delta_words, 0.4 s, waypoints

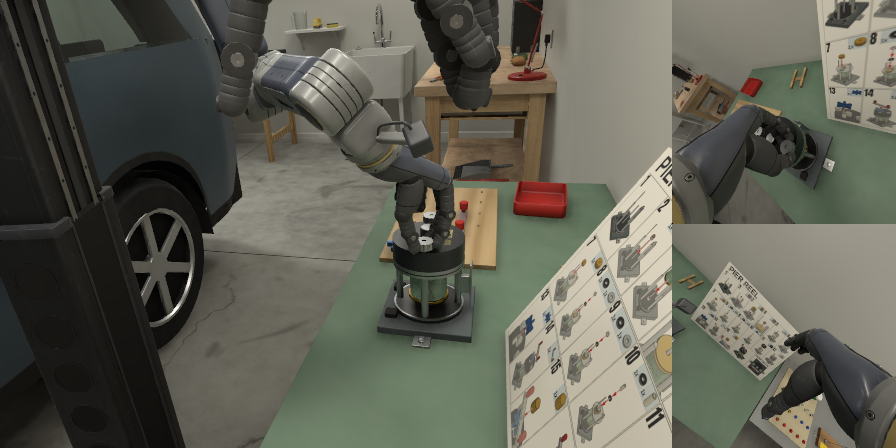R 1 41 257, 0 100 0, 100 0 -8, 96, tips 15 -12 123, 21 106 124, 4 106 125, -13 107 122, -28 104 102. L 91 295 577, 1 100 0, -82 1 -57, 15, tips 15 -31 124, 25 -60 125, 8 -62 125, -10 -43 56, -22 -42 51. Base. Camera 1288, -3 42 91, 100 8 0

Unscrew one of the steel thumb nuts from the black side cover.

R left 1 tipaway 0 L right 0 cw 9 open 6t500504500i500496500m500496500r500500500l501501501 B500500500
